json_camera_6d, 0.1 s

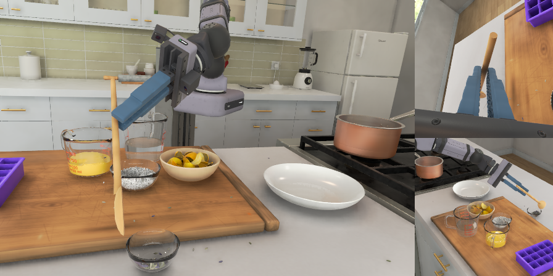R -137 -33 499, -55 63 -55, -19 56 81, 10. Camera 303, 6 -96 -27
{"arm": {"position": [-0.137, -0.033, 0.499], "rotation": [-0.815, -0.548, 0.189, -0.185, 0.556, 0.811], "gripper": 0.010}}

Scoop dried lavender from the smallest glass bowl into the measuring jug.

{"arm": {"position": [-0.136, -0.033, 0.499], "rotation": [-0.815, -0.546, 0.193, -0.182, 0.558, 0.810], "gripper": 0.000}}
